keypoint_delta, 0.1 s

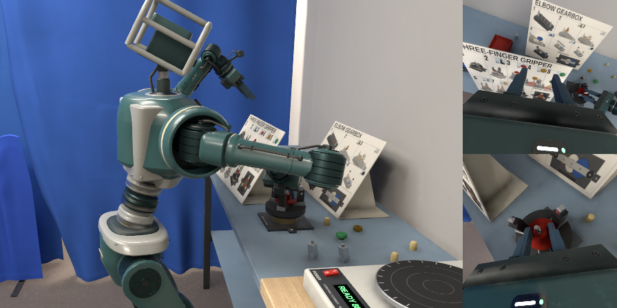R 191 483 1477, 24 71 66, 94 1 -35, 33. L 72 200 1774, 69 70 18, 26 -1 -97, 50. Base. Camera 580, 1 23 97, 100 -3 0

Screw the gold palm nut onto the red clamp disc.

R495468480499501499499500499 L499511500501500501501500501 B500500500
